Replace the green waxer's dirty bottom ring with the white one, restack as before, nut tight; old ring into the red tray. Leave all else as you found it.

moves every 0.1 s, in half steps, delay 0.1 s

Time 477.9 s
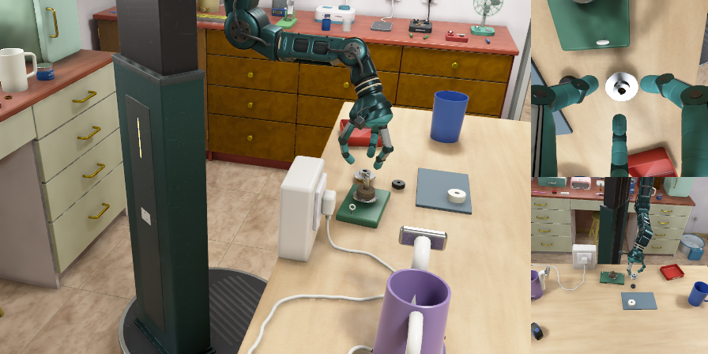C527 R562642553501600500443501582054t500465652i531518652m469518652e490577591

R489462417t500501500i500500501m500500501
R490466415t500504499i496498499m504498499
R489472417t500498501i502501501m498501501
R489482428
R492496448t500498501
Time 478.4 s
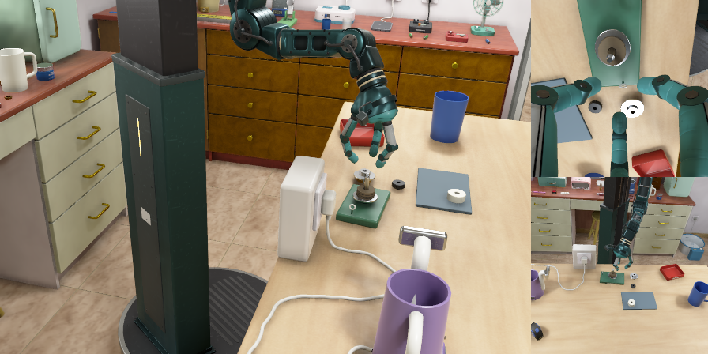C527 R559632532501600500443500582047t500468652i527516652m472516652e495576584

R495504468
hold
hold
hold
R500500500
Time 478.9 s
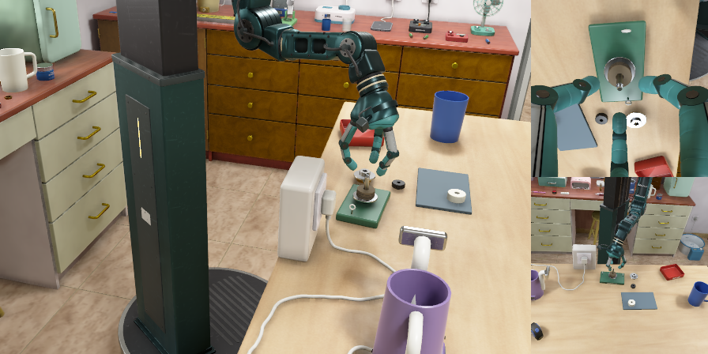C527 R558632524500600500443500582051t500466653i529517653m471517653e497575581

R500502500
R500516500
R500534500
R500550500
R500556500t500502500i498499500m502499500
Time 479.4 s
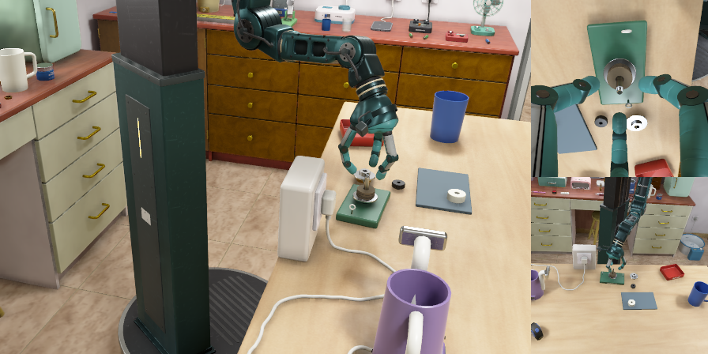C527 R558635524500600500443500582051t500466653i529517653m471517653e497575580

R500550500t500508500i493496500m507496500
R500540500t500507500i495497500m505497500
R500524500t500505499i494497498m506497498
Rt500503500i497498500m503498500
Rt500505500i496498500m504498500
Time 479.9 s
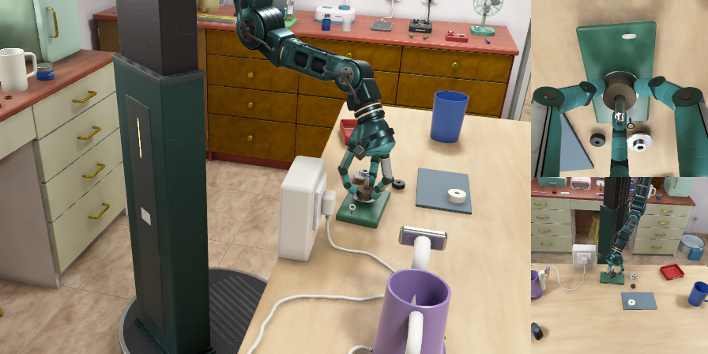C527 R558647524500600500443500582038t500473653i524514652m476514652e498574579

R499500501t500502499i498499499m502499499
Rt500505498i493496497m507496497
hold
Rt500506498i493496497m507496497
R500486500
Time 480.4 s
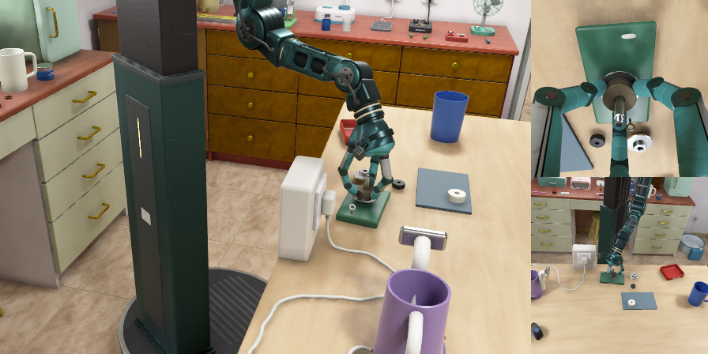C527 R558647524500600500443500582035t500474652i522513652m477513652e498574580

R500470500
R500456500m507496498
R500448500
R500444500
R500446503
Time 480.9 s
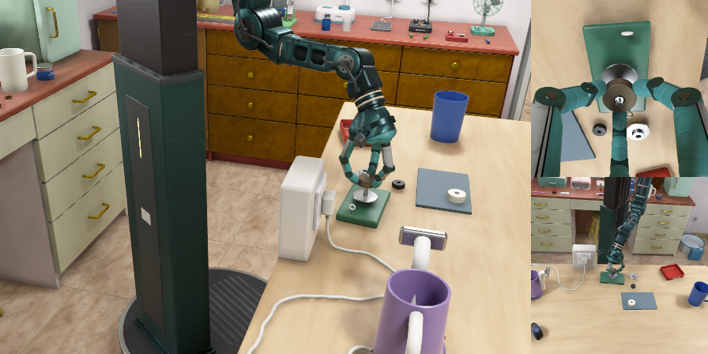C527 R558639524501600500443501582035t500475652i522513652m478513652e497575580

R503462531501494501500
R507478568501484501500
R509490597500476500500
R512494609500472500500
R512498614500468500500
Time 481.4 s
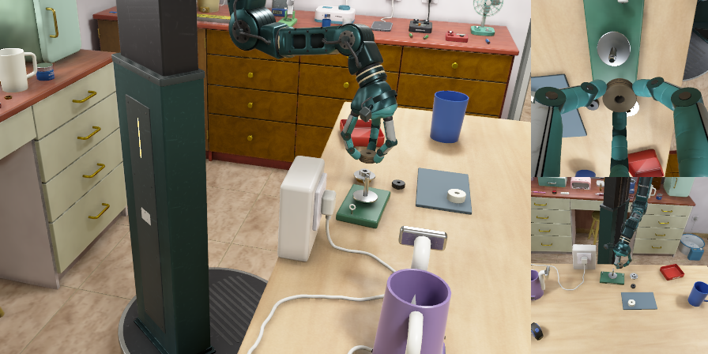C527 R559630536500600500435500576035t500475652i522513652m478513652e492576586

R512498612500468500500
R512500612501468501500
R513500610503468500500
R512500612503466500500
R512500612501466499500
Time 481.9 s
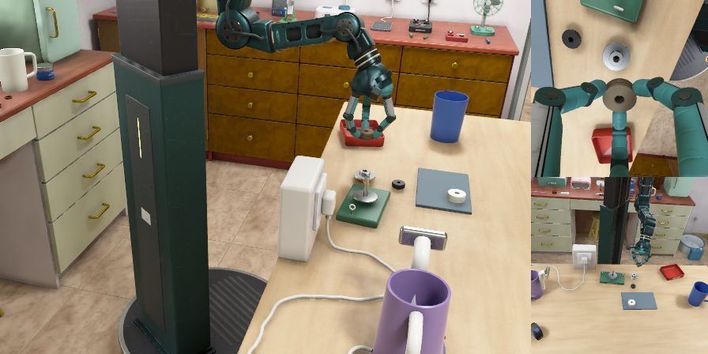C527 R562629566500600499416500554035t500475652i522513652m478513652e484577594

R513500613501468499500
R513502613503468500500
R513502613501468501500
R513502613501468501500
R513504610503468500500
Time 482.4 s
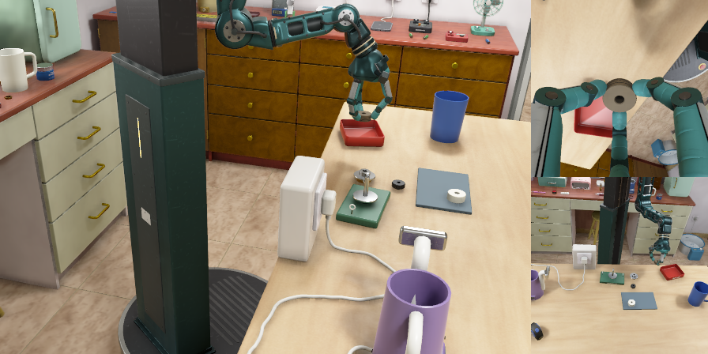C527 R565629596500600499403500526035t500475652i522513652m478513652e483578595

R512504606503468500500
R510506588501472499500
R507506562501478499500
R505506532503486500500
R503502511
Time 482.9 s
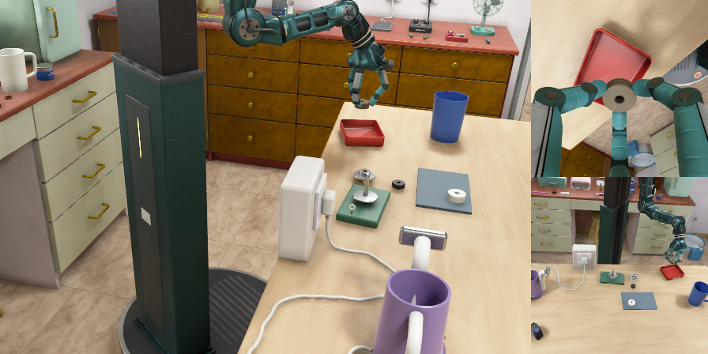C527 R568631620500600499400500500035t500475652i522513652m478513652e488577598

hold
hold
hold
R500498500
Re501512501
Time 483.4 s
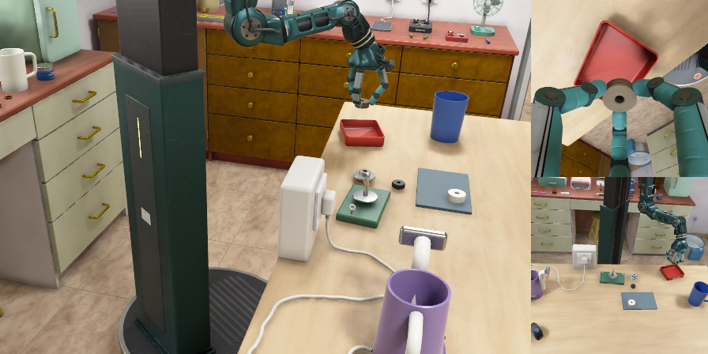C527 R568631622500600500400500497035t500475652i522513652m478513652e489577599

Re503520500
Re504526501
Re504526501
R500498500e506532503
Re509536503
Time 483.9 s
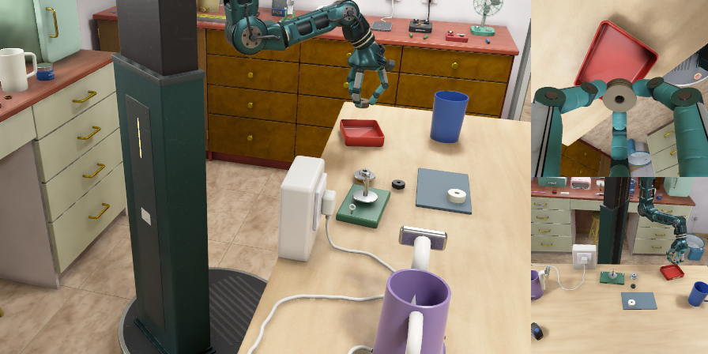C527 R568631622500600500400500497035t500475652i522513652m478513652e489582599

Ri493497498m508497497e510538504
Re510540504
Re513540504
Re514540505
Re516540507
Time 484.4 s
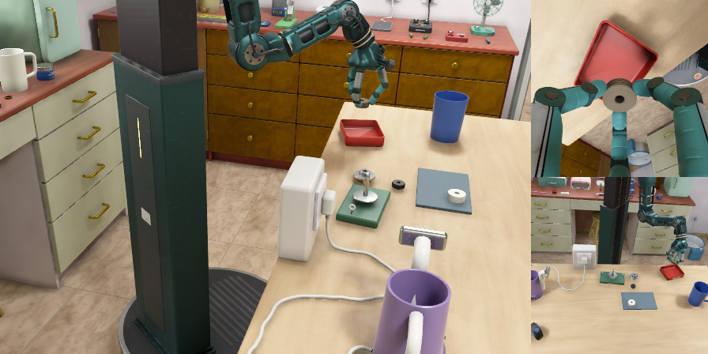C527 R568631622500600500400500497035t500475652i522513652m478513652e491592599

Re516540507
Re519538507
R500500500e519534507
Re516530507
Ri493497498m508497497e514526505
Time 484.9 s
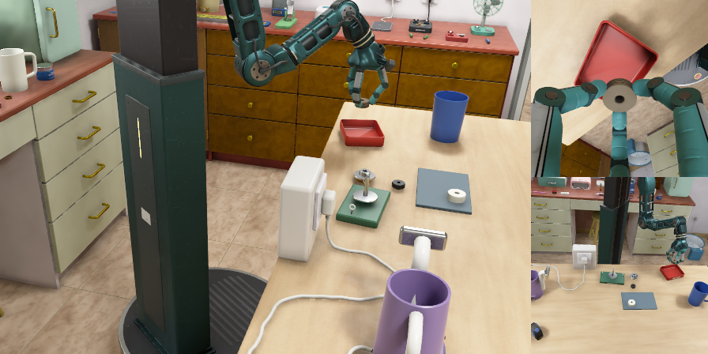C527 R568631622500600501400500497035t500475652i522513652m478513652e495603601

Ri493497498m508497497e513520504
R500502500499500501500i493497497m508497497e510516504
Ri493497497m508497497e506510503
Ri493497497m508497497
Ri493497498m508497497
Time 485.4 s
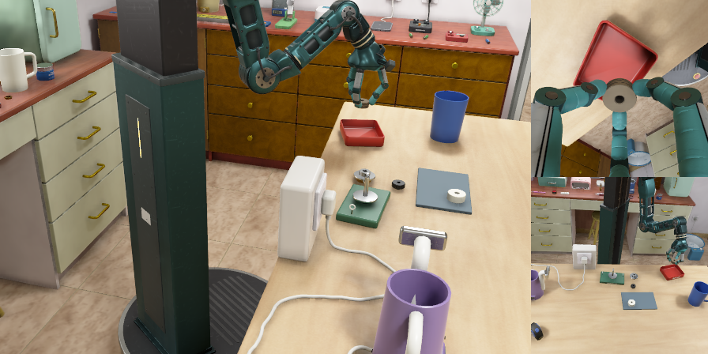C527 R568631622500600500400500497035t500475652i522513652m478513652e498608602

Ri493497498m508497497
Ri493497498m508497497
Ri492497497m508497497
Ri492497497m508497497
R500516500i492497497m508497497
R500536500i493497497m508497497
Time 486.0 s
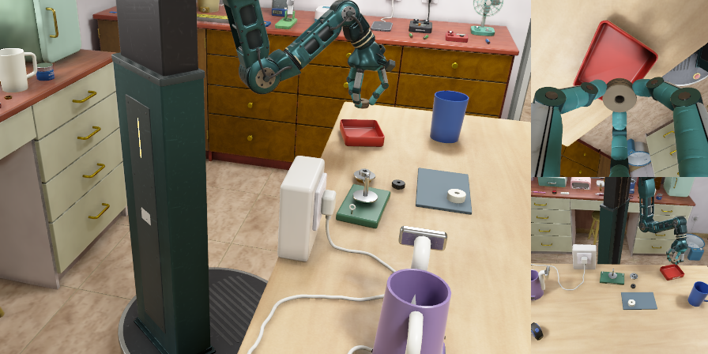C527 R568631622500600500400500497035t500475652i522513652m478513652e498608602

R500548500i493497497m508497497
R500550500i493497498m508497497
R500536500501500499500i493497498m508497497
Ri493497498m508497497
R500502500i492497497m508497497
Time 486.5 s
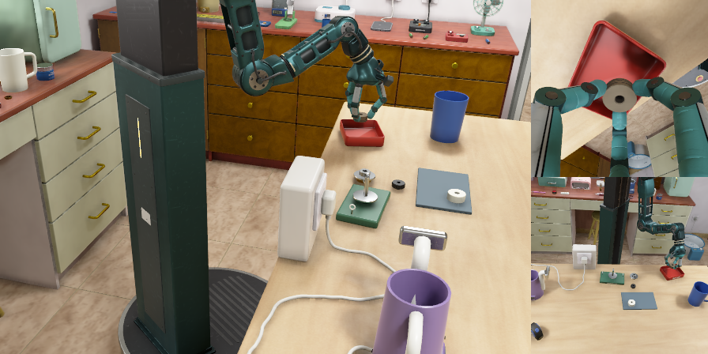C527 R568642622500600500400500497035t500475652i522513652m478513652e493609600

Ri492497497m508497497
Ri492497497m508497497
R499510501i493497497m508497497
R499528501i493497497m508497497
R499540501t500505499i493497498m508497497
R500546500i493497498m508497497
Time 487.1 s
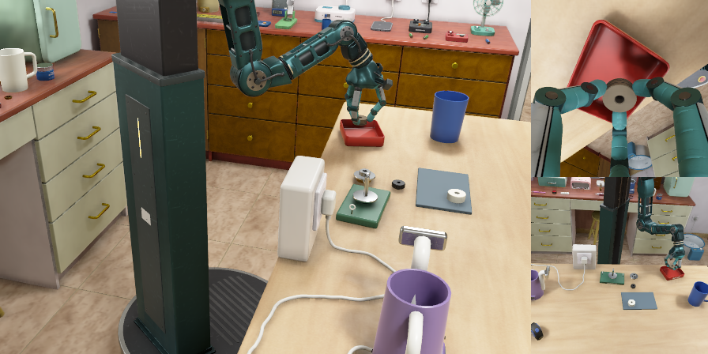C527 R568645622500600500400500497035t500475652i522513652m478513652e492609600

R500542500i493497498m508497497
R499534499t500505498i492497497m508498497
R499522499i492497497m508498497
Ri492497497m508498497
Ri492497497m508498497
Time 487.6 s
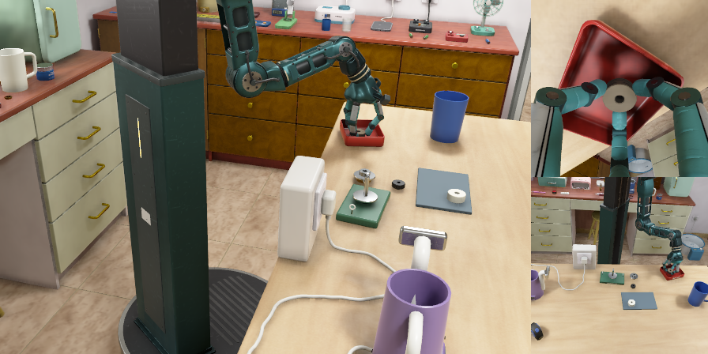C527 R568654622500600500400500497035t500475653i522513652m478513652e490609599

Ri492497497m508497497
Rt500504499i493497498m507498498
Rt500502499i497499499m503499499
Rt500499500i501500500m499500500
R501500501500502500500
Rt500498500i501501500m499501500
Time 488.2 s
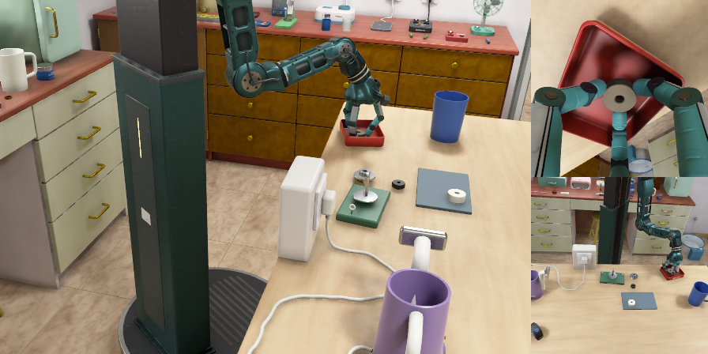C527 R568654622500600500400500497037t500473653i523513652m477513652e490609599

Rt500498500i502501500m498501500
Rt500496500i503502500m497502500
hold
R500498500
R500488500
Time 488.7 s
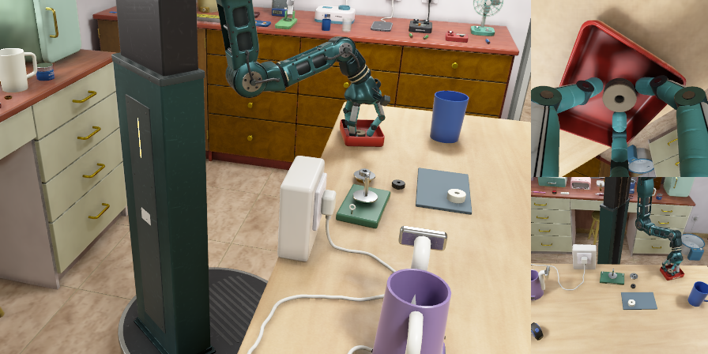C527 R568654622500600500400500498044t500469653i526515652m474515652e490609599

R500474500t500498500i502501500m498501500
R497458500t500496500i503502500m497502500
R501450496t500497500
R515456470500504500500
R533472437500510500500
